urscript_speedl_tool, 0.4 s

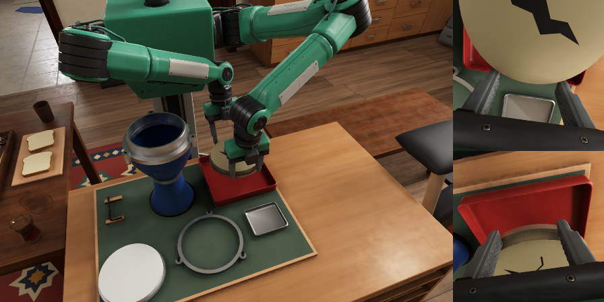R -23 643 763, 10 96 -27, 95 -1 33, 67. L 30 639 610, -3 100 9, 95 0 32, 67. Base. Camera 753, -3 68 74, 100 4 0

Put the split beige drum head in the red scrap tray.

speedl(in_tool([0.017, -0.006, 0.055, 0.00, 0.00, 0.00]), a=5) # right
rq_move(100) # right
speedl(in_tool([-0.004, -0.005, 0.058, 0.00, 0.00, 0.00]), a=5) # left
rq_move(100) # left
set_base([0.000, 0.000, 0.000])
